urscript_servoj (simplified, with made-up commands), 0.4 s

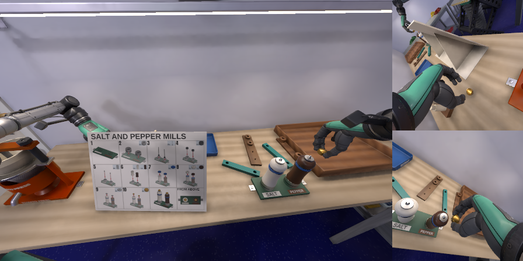R joints 81 79 -69 116 71 -66 32, 496 -306 200, 0 -1 -100, 99 13 0, 16, tips 15 30 124, 24 60 125, 6 61 125, -10 43 56, -22 42 51. L joints 93 66 -104 46 132 -100 -124, 427 520 93, -1 -1 -100, 22 98 -1, 33, tips 15 -23 124, 24 -71 125, 6 -71 125, -10 -40 66, -22 -39 60. Torso joints 290. Base. Camera 122 20 509, 78 19 -60, 22 -98 -2
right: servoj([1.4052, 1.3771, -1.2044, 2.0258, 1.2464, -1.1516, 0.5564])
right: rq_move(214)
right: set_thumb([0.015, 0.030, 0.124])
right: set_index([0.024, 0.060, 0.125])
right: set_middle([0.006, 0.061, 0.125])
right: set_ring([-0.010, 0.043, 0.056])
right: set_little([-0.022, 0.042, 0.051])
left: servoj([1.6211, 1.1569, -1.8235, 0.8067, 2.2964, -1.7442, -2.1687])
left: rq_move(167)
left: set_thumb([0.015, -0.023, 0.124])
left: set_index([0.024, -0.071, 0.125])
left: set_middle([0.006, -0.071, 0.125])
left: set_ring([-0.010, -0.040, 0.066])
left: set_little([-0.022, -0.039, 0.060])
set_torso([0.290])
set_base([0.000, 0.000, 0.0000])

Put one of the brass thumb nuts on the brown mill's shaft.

right: rq_move(253)
right: set_thumb([0.015, 0.044, 0.120])
right: set_index([0.022, 0.054, 0.123])
right: set_middle([0.006, 0.052, 0.121])
right: set_little([-0.021, 0.042, 0.051])
left: servoj([1.4778, 1.0450, -1.7963, 0.6598, 2.3353, -1.6856, -2.2534])
left: set_index([0.023, -0.071, 0.126])
left: set_middle([0.006, -0.071, 0.126])
left: set_little([-0.021, -0.039, 0.060])
set_base([0.000, 0.000, 0.0002])
